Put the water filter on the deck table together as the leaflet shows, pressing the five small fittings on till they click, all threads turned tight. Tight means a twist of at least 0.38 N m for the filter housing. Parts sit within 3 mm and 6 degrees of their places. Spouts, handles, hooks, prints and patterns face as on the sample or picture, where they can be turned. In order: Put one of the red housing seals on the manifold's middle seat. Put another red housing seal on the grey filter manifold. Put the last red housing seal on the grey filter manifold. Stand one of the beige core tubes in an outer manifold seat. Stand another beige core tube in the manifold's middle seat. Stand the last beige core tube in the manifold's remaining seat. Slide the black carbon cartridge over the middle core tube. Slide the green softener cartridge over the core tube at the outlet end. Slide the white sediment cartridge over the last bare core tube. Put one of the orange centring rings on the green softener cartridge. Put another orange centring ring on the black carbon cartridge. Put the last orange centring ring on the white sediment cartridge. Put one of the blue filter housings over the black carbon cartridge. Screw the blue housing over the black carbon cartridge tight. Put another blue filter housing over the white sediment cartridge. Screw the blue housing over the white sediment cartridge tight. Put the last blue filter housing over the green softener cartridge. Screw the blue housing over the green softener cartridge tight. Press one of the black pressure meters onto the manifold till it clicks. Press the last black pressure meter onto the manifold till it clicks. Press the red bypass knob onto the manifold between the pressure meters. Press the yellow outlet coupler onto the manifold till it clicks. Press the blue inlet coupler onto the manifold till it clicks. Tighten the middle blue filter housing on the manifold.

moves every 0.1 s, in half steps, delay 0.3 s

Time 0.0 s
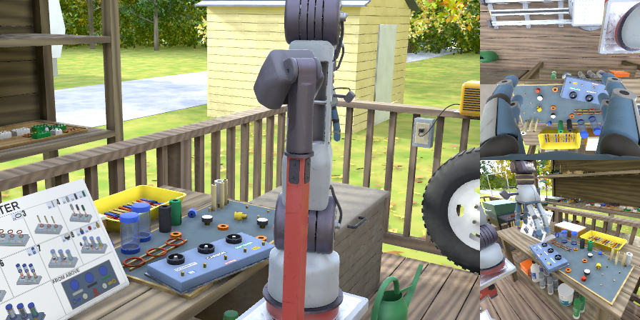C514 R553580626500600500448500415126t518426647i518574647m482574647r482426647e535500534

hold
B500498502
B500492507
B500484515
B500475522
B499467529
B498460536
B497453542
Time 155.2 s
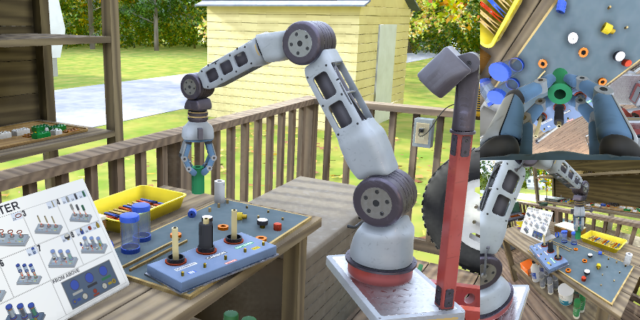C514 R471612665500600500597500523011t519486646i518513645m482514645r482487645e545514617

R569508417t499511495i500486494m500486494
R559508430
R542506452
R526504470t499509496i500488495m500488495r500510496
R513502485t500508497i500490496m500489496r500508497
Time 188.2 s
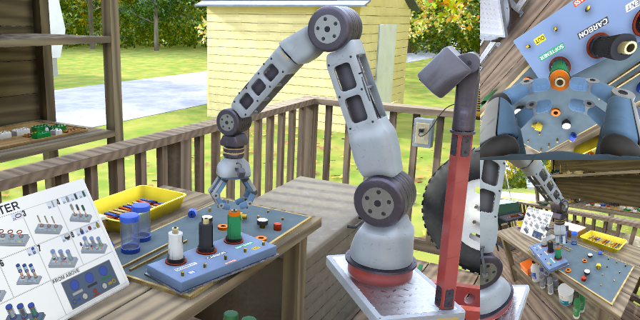C514 R496633641500600499405499469026t519479631i518521631m482521631r482479631e556507608

R479554602502486501500
R481554588502488501500
R487548571502492501500
R490534547502494501500
R493520529
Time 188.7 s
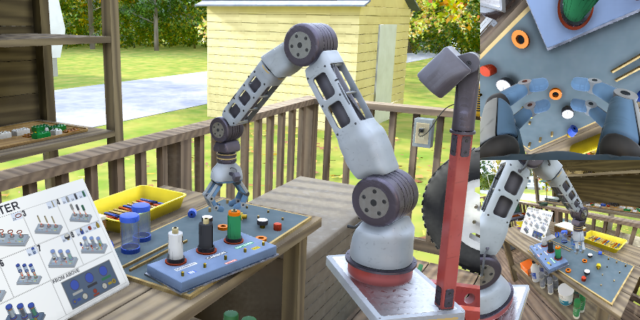C514 R490645671500600499410500457031t519477631i518523631m482523631r482477631e544518627

R496510513502498501500
R498506506
hold
hold
hold
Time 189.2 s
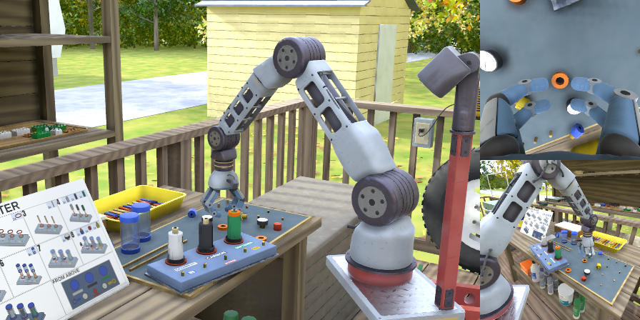C514 R488653682500600500412500453031t519477631i518523631m482523631r482477631e539526636

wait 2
R501514498
R501532496
R501542498
R501542498t500504500i500498500m500498500r500502500
R500536500t500507500i500495500m500495500r500505500
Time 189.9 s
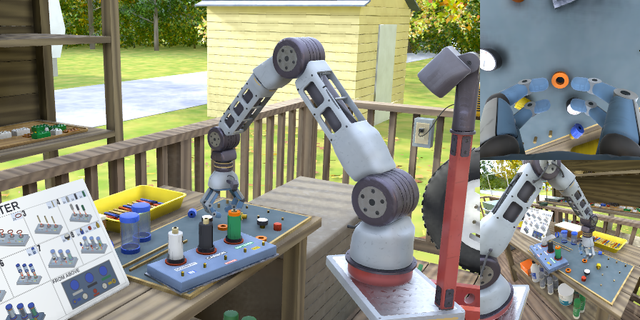C514 R488654683500600500412500452031t519477631i518523631m482523631r482477631e538526636

R500526500i500495500m500495500
R500514500i500495500m500495500r500505500
Ri500495500m500495500r500505500
Rt500501500i500495500m500495500r500505500
Rt500502500i500495500m500495500r500505500
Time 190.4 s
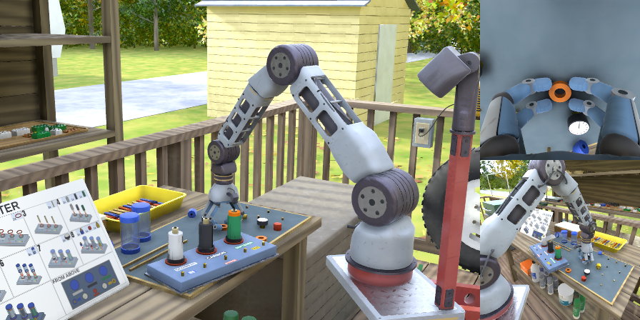C514 R488664682500600500412500452022t519483631i518520631m482520631r482480631e535531639

Rt500503500i500495500m500495500r500505500
Rt500504500i500499500m500495500r500501500
Rt500504500m500500499r500500499
Rt500500499i500497498m500497498r500503498
Rt500501498i500493497m500494497r500507497
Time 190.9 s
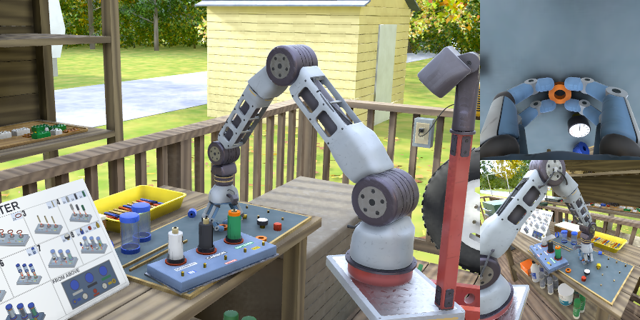C514 R488665682500600500412500452014t519485631i518514631m482514631r482486631e534531639

hold
Ri500494497
Rm500495497r500506497
hold
hold
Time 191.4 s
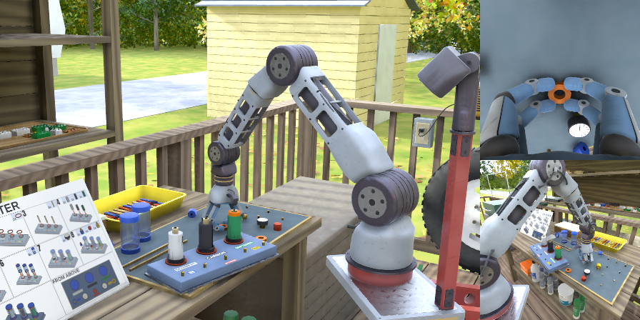C514 R488665682500600500412500452012t519486631i518513631m482513631r482485631e534531639

R499482498
R499462491
R496446474
R491442455
R486434435
